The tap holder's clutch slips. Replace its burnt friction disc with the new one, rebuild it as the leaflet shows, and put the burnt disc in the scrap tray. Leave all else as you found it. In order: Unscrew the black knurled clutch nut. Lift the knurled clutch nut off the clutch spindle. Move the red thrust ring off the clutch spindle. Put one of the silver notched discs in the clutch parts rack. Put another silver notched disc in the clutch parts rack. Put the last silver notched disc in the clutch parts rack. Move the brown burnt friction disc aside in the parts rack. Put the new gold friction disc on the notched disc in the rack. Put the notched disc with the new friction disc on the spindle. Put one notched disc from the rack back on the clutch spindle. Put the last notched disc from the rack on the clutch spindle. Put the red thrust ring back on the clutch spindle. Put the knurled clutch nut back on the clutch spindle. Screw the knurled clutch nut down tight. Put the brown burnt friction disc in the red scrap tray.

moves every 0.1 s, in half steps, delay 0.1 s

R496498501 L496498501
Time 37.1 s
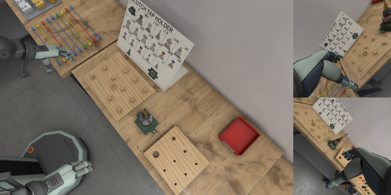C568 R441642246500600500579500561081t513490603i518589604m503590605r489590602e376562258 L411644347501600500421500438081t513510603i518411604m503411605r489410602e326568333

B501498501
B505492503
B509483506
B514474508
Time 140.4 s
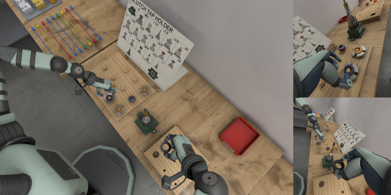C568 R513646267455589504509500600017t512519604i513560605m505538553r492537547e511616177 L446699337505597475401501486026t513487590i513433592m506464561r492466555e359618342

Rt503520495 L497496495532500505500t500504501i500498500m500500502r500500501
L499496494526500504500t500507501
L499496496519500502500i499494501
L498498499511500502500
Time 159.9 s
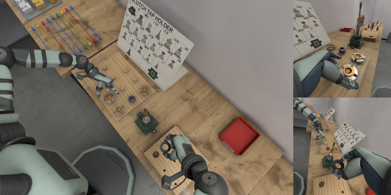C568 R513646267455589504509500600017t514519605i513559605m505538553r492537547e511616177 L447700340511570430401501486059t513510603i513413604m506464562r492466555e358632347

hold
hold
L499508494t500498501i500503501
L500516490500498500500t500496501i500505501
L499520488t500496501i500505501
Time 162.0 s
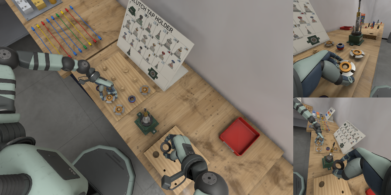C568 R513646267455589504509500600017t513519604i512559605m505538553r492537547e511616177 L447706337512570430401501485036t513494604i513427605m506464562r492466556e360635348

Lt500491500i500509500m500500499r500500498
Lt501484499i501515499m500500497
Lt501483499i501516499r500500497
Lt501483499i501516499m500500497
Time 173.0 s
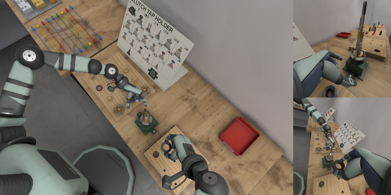C568 R514646267455589504509501600017t512519604i512559605m505538553r492537547e511616177 L482692321510571430401501487048t513502605i512419605m506464562r492466555e388628345

L404516510
L421524506
L453530503500500500500
L484530500
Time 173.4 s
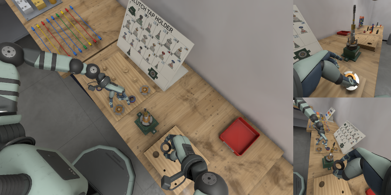C568 R513645267455589504509500600017t512519604i512559605m505538553r492537547e511616177 L462696324511570430401502486048t513502605i512419605m506464562r492466555e370628347

L497520497
hold
L498500499
hold
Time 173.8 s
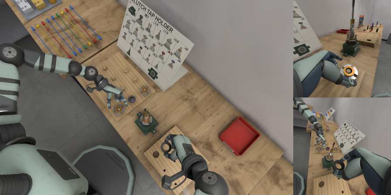C568 R514646267455589504509501600017t512519604i512559605m505538553r492537547e511616177 L460700324512570430401502485048t513502605i512419605m506464562r492466555e370630348

hold
Rt503521494i503481495
hold
hold
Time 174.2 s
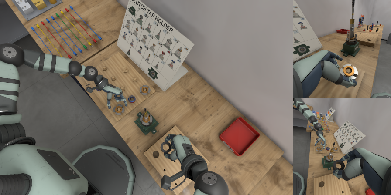C568 R513646267455589504509500600017t512519604i512559605m505538553r492537547e511616177 L460700324512570430401502485048t513502605i512419605m506464562r492466555e370630348

hold
L499510494
L499520488e507518504
L499522486500502500500
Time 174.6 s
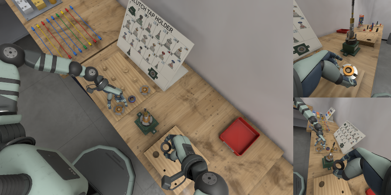C568 R513646267455589504509500600017t512519604i513559605m505538553r492537547e511616177 L460702323511570430401502485048t513502605i512419605m506464562r492466555e370630348

L498518490
L499516494
L500512498
L498506499
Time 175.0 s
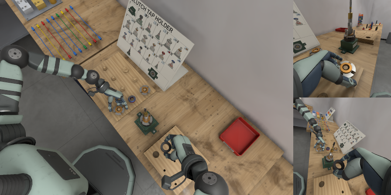C568 R513646267455589504509500600017t512519604i513559605m505538553r492537547e511616177 L460706321511570430401502486048t513502605i512419605m506464562r492466555e372633348

hold
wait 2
Lt500497500i500503500
Lt500494500i500506500
Lt500491500i500509500
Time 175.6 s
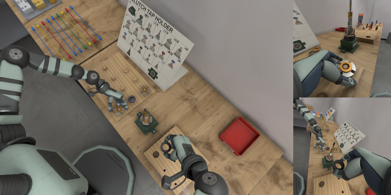C568 R513646267455589504509500600017t512519604i513559605m505538553r492537547e511616177 L460706321511570430401502486046t513501605i513421606m506464562r492466555e372633349

L498500500t500489500i500510500
Lt500497500i500503500
Lt500493500i501507500m500500498r500500499
Lt500487499i501513499m500500497r500500497
Lt500485499i501514499
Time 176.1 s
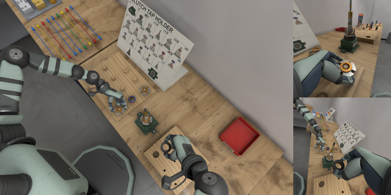C568 R513646267455589504509500600017t512519604i513559605m505538553r492537547e511616177 L460706322511570430401502486036t513494605i513427606m506464562r492466555e372633349

Lt500484499i501516499m500500497
Lt501483498i501517498m500500497r500500498
Lr500500498
Lm500500497r500500498
hold
L498490499m500500497r500500498
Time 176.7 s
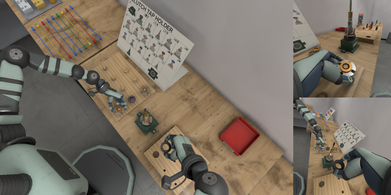C568 R513646267455589504509500600017t512519604i513559605m505538553r492537547e511616177 L460706322511570430401502486034t513493604i513429605m506464556r492466550e372634349

L498478500
L498458500
L498440499m500499499r500499499
L498422499
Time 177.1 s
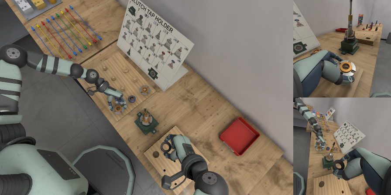C568 R514646267455589504509501600017t512519604i513559605m505538553r492537547e511616177 L460702322511570430401501486034t513493604i512429605m506464554r492466549e370631348

L498406500
L504398499m500499500r500499499
L513394493
L525398486
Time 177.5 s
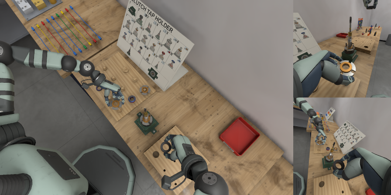C568 R513645267455589504509500600017t512519604i513559605m505538553r492537547e511616177 L461681322511570430401502486035t513493604i512429605m506463553r492464548e365619343

L539404481
L548410476e534470486
L555414473e542474486
L561416471
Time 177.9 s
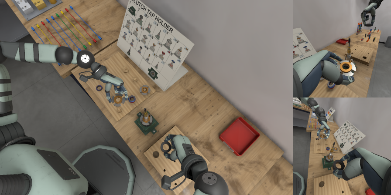C568 R513645267455589504509500600017t512519604i513559605m505538553r492537547e511616177 L468663318511570430401501486035t513493604i512429605m506462553r492464547e369613341

L564422468
L570436465
L577458461
L572488465
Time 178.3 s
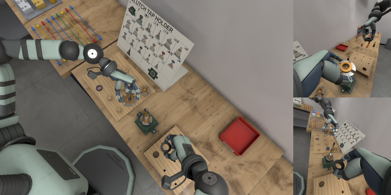C568 R513646267455589504509500600017t512519604i513559605m505538553r492537547e511616177 L482647311510570430401501487035t513493604i512429605m506462553r492464547e380607336

L555516473
L531536484
L511548493
L498558499
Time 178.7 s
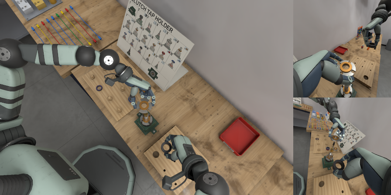C568 R514646267455589504509500600017t512519604i513559605m505538553r492537547e511616177 L495649306510570430401501487035t513493604i512429605m506462553r492464547e393608334

L496564499
Rt504520494i503480494 L496564499
L496550499
L496530499
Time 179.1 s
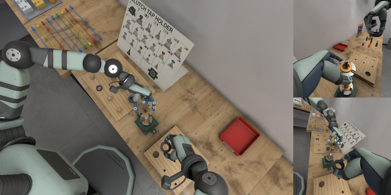C568 R513646267455589504509500600017t512519604i513559605m505538553r492537547e511616177 L495662305511570429401501486035t513493604i512429605m506462553r492464547e395613336

hold
hold
hold
hold
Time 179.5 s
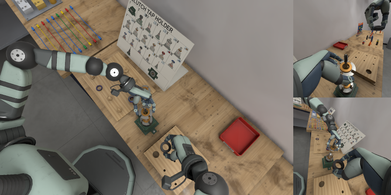C568 R514646267455589504509500600017t514519604i513560606m505538553r492537547e511616177 L495666305511570430401502486035t513493604i512429605m506462553r492464547e396615337

L498498500
hold
hold
Rt501520495
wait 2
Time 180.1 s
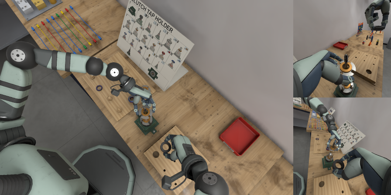C568 R514646267455589504509500600017t514519604i513560606m505538553r492537547e511616177 L495666305511570430401502486035t513493604i512429605m506462553r492464547e396615337

L496506499498502500500
L495514497498504499500
L498516499
L498514500
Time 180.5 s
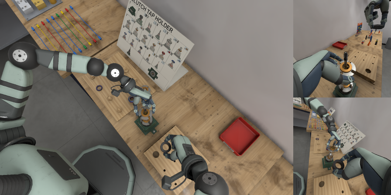C568 R514646267455589504509500600017t514519605i513559606m505538553r492537547e511616177 L495668305510569429401502488035t513493604i512429605m506462553r492464547e396616337

L498512499
L496514499
L496524499
L496532501
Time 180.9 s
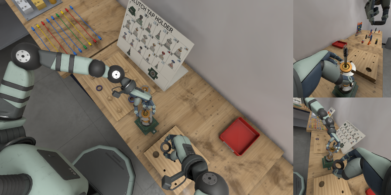C568 R514646267455589504509500600017t513519605i513559606m505538553r492537547e511616177 L495672305510569429401502488035t513493604i512429605m506462553r492464547e397618338

L498528500
L498518499
L496514499
L496516499
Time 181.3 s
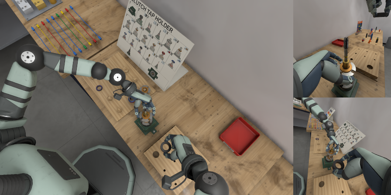C568 R514646267455589504509500600017t513519605i513559606m505538553r492537547e511616177 L495678305510569429401502488035t513493604i512429605m506462553r492464547e398621339

L498522500
L498530500
Rt500520494 L498530500
L496524499
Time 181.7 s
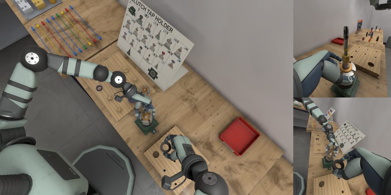C568 R514646267455589504509500600017t513519605i513559606m505538553r492537547e511616177 L495683305510569429401502488035t513493604i512429605m506462553r492464547e399623339

L496520499
L496520499
L498522500
L498520500
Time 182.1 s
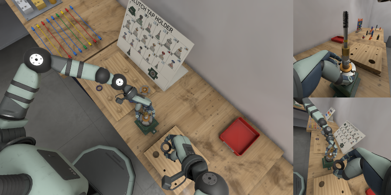C568 R514646267455589504509500600017t511519604i513560606m505538553r492537547e511616177 L495688305510569429401502488035t513493604i512429605m506462553r492464547e401626340

Rt503520494 L496512501
hold
hold
L498500499
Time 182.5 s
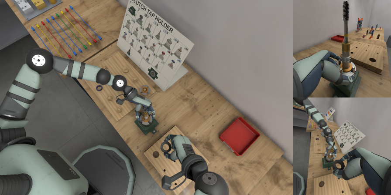C568 R514646267455589504509500600017t512519604i513560606m505538553r492537547e511616177 L495690305510569429401502488035t514493604i513429605m506462553r492464547e401628340

Lt499487499i501512499
Lt500496500i500504500
Lt500501500i500499500
hold
Lt500501500i500499500
hold
Rt504520494 Lt500503500i500497500
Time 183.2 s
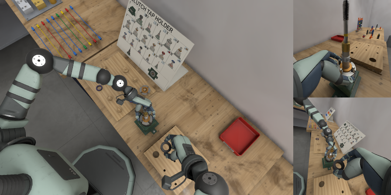C568 R514646267455589504509500600017t512519604i513560606m505538553r492537547e511616177 L495690305510569429401502488038t514495604i513427605m506462553r492464547e401628340

Lt500507500i500494500m500501503r500501502
Lt499507500i500493500m500500505r500501504
Lt499504500m500500505r500501504
Li500498500m500500505r500501505
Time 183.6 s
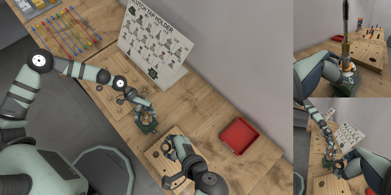C568 R514646267455589504509500600017t514519604i513560606m505538553r492537547e511616177 L495690305510569429401502488046t513501604i512421605m506463556r492465549e401628340

Lm500501504r500501504
Lm500501504r500501504
Lr500500502
L497498503
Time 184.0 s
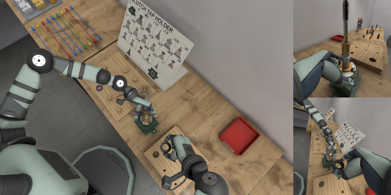C568 R514646267455589504509500600017t514519604i513560606m505538553r492537547e511616177 L495690305510569429401502488048t513502604i512419605m506464562r492466555e401628340

L494496520
L491492541
L489492566
L487494585
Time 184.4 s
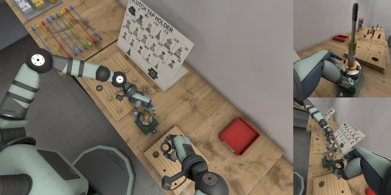C568 R514646267455589504509500600017t514519604i513560606m505538553r492537547e511616177 L495690311510569429401502488048t513502604i512419605m506464562r492466555e400628341

L490500597500498500500
L491508603
L494514604
L495518602502498500500
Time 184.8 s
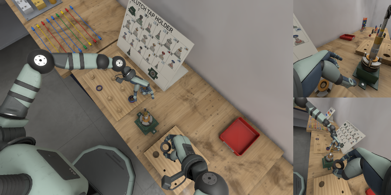C568 R513646267455589504509500600017t514519604i513560606m505538553r492537547e511616177 L493690332511569429401502487048t513502604i512419605m506464562r492466555e398633343

L497522591
L496528577502498500500
Rt501520494 L496534542
L497532513
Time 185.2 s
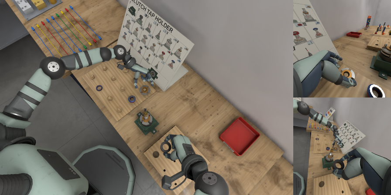C568 R514646267455589504509500600017t514519604i513560606m505538553r492537547e511617177 L492696351512570430401502486048t513502604i512419605m506464562r492466555e403644343

L498520499
hold
hold
hold
hold
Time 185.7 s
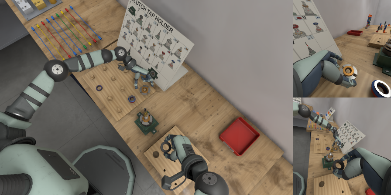C568 R514646267455589504509500600017t513519604i513560606m505538553r492537547e511617177 L493700351512570430401502485048t513502604i512419605m506464562r492466555e404648342

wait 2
L499508494
L499520488
L499524486
L498520490
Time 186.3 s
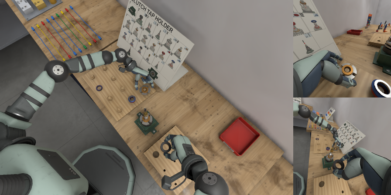C568 R514646267455589504509500600017t513519604i513560606m505538553r492537547e511617177 L493703350512570430401502485048t513502604i512419605m506464562r492466555e405650342

L497516495
L497512497
hold
hold
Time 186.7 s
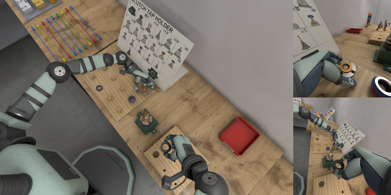C568 R514646267455589504509500600017t513519604i513560606m505538553r492537547e511616177 L493706349512570430401502485048t513502604i512419605m506464562r492466555e405651342

hold
Lt500496500i500504500
Lt500493500i500508500
Lt500490500i500510500
Lt500490500i500506500
Lt500496500i500506500
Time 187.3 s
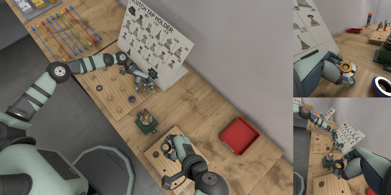C568 R514646267455589504509500600017t513519604i513560606m505538553r492537547e511616177 L493706349512570430401502485037t512495604i512427605m506464562r492466555e405651342

hold
Lt501492500i501511500m500500498r500500498
Lt501485499i502517499m500500497
Lt501484499r500500497
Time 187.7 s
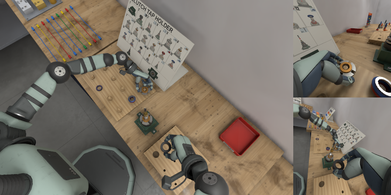C568 R514646267455589504509500600017t513519604i513560606m505538553r492537547e511616177 L493706349512570430401502485036t513495604i513429605m506464561r492466554e405651342

Lt501483498i501517498m500500497
Lt501483499m500500497r500500498
Lr500500498
Lm500500497r500500498
L496490499
